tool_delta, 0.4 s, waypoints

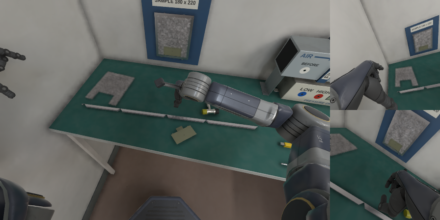R 47 486 419, -17 98 4, 10 -2 99, 11, tips 17 28 106, 18 65 108, 6 43 74, -10 40 66, -21 39 60. L -407 262 319, 30 90 31, 8 30 -95, 72, tips 15 12 123, 15 -106 124, 6 -44 74, -10 -40 66, -21 -39 60. Base. Head 1 53. Camera 561, 0 80 60, 100 0 0

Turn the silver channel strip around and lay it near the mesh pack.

R528470534502480507501t500500500i500501500m500500500r500500500l500500500 L500500500500500500499t500500500i500500500m500500500r500500500l500500500 B500500500 E501500
